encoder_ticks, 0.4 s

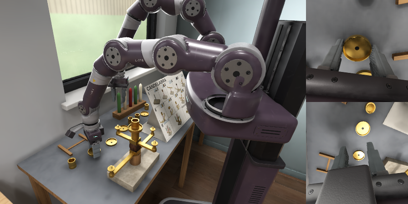R joints 0 36 34 84 -1 26 85, 469 -194 179, 0 -1 -100, -100 -9 0, 40. L joints -19 86 -2 66 0 29 -120, 520 31 27, 0 0 -100, 65 -76 0, 53. Torso joints 816. Base. Camera 216 614 582, 8 -89 -44, -99 -12 5
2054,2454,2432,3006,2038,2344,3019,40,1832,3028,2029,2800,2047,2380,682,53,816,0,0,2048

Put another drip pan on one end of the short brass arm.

2054,2454,2433,3006,2038,2344,3019,40,1819,2809,2070,3015,2045,2344,631,43,816,0,0,2048
